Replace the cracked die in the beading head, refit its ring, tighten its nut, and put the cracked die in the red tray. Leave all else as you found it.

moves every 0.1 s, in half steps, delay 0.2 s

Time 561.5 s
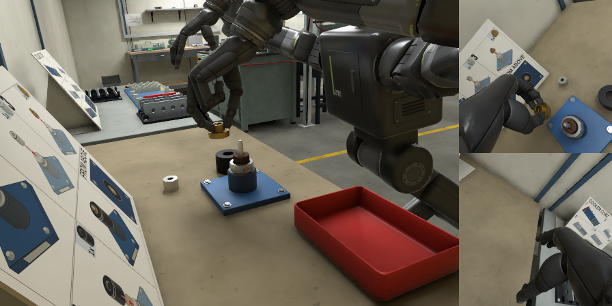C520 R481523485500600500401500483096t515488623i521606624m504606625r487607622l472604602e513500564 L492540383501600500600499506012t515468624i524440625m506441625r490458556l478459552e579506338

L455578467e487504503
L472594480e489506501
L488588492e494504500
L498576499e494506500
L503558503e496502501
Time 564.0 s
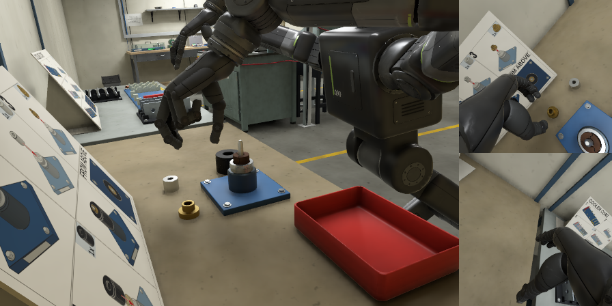C520 R481523485500600500401500483096t515488623i521606624m504606625r487607622l472604602e513500564 L490541382500600500600500507045t515483624i524424625m506423626r490460562l479461556e581498340

L564516548r500500502l500500502
L543538532
L522556516r500501501e500524492
L511564507
L503556503
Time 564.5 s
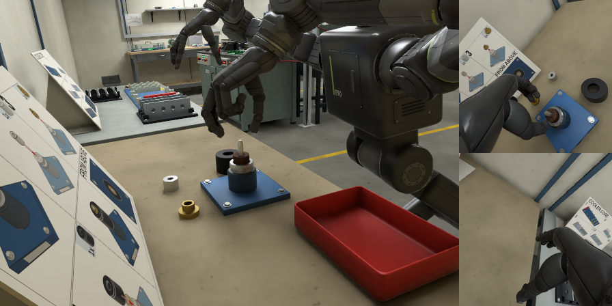C520 R481523485500600500401500483096t515488623i521606624m504606625r487607622l472604602e513500564 L505546392499600500600501507045t515484624i523423625m506423626r490459566l478461559e586501338

L501542502500502500500
L501520502
L502506501
hold
hold
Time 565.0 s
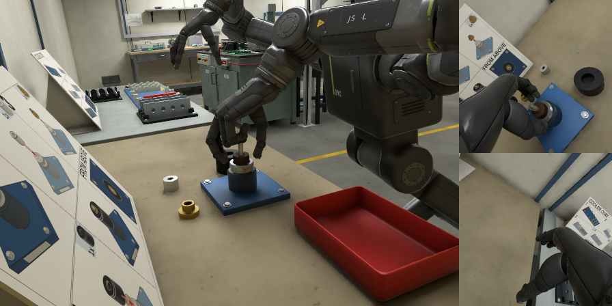C520 R481523485500600500401500483096t515488623i521606624m504606625r487607622l472604602e513499564 L505556392500600500600500506045t515484624i523423625m506423626r490460566l478461559e585504337

hold
Lt500494500i500505500m500506500
Lt500489500i500511500m500512500
Lt500488500i500512500m500513500
Lt500489500i500511500m500506500
Lt500502500i500505500m500505500
Lt500498499i500501499m500503498
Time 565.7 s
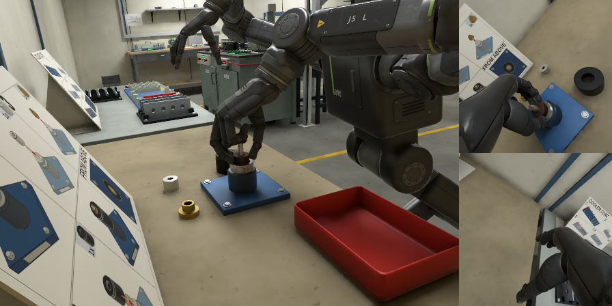C520 R481523485500600500401500483096t515488623i521606624m504606625r487607622l472604602e513499564 L505556392500600500600500506024t515474625i524434626m506435626r490460566l478461559e585504337

Lt501490497i499504498m500507497r500500498l501500499
Lt502481495i499506498m499508497r500500497l501500497
Li499507498
L501494502t502482495i499508498m499508497r500500497
L501482502500496500500i499509498m500508497r500500497l500500498
